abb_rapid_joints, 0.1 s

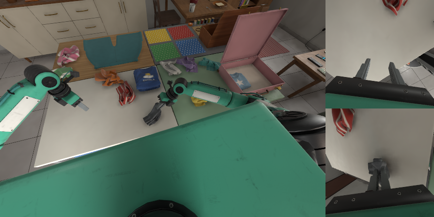R joints 29 45 -54 116 69 -64 52, 445 -100 878, 1 59 -81, 0 -81 -59, 7. L joints 48 54 -50 116 71 -103 0, 510 299 1001, 0 0 -100, -77 -63 0, 49. Torso joints 727. Base. Head -18 62. Camera 116 -19 1498, 45 -14 -88, -30 -95 0
T_ROB_R: MoveAbsJ [28.7,45.1,-54.5,116.4,69.3,-64.2,52.4], vmax, fine, tool0;
T_ROB_R: g_MoveTo 6.9;
T_ROB_L: MoveAbsJ [48.1,54.4,-49.6,115.6,70.6,-102.8,-0.1], vmax, fine, tool0;
T_ROB_L: g_MoveTo 49.1;
Set_torso [726.5];
Set_base [0.0,0.0,0.0];
Set_head [-17.8,61.9];

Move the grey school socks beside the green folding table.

T_ROB_R: MoveAbsJ [26.4,46.9,-53.6,114.4,72.7,-60.8,47.3], vmax, fine, tool0;
T_ROB_R: g_MoveTo 6.5;
Set_base [0.0,-0.1,0.0];
